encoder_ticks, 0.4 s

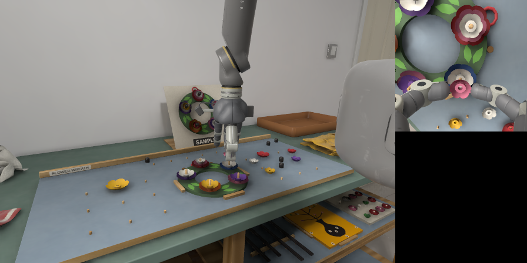R joints 1 46 -16 109 17 32 -4, 552 -122 71, 0 1 -100, 78 -63 0, 28, tips 0 -28 158, 30 112 168, 0 24 160, -30 112 168. Torso joints 812. Base. Camera 79 352 327, 77 -58 -27, -60 -80 0
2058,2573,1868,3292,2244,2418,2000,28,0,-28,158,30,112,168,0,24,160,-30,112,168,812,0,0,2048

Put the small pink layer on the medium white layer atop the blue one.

2054,2578,1862,3292,2246,2415,2011,13,0,-26,157,30,115,165,0,20,159,-30,115,166,812,0,0,2048
